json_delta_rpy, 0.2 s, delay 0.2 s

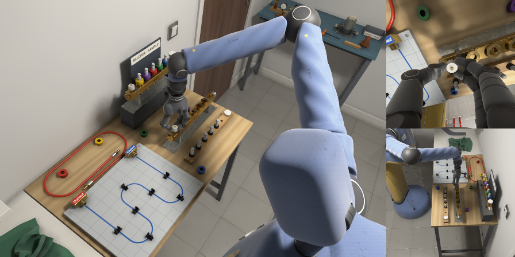R 731 -289 133, -1 -1 -100, -14 -99 1, 16, tips 0 -20 176, 15 19 178, -15 18 178. Camera 85 301 1118, 45 -49 -75, -67 -74 9

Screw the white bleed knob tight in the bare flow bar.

{"arm": {"position": {"x": 1.4, "y": -1.1, "z": -0.1}, "rotation": {"roll": -0.4, "pitch": 0.0, "yaw": -20.7}, "grip": 0.01}}
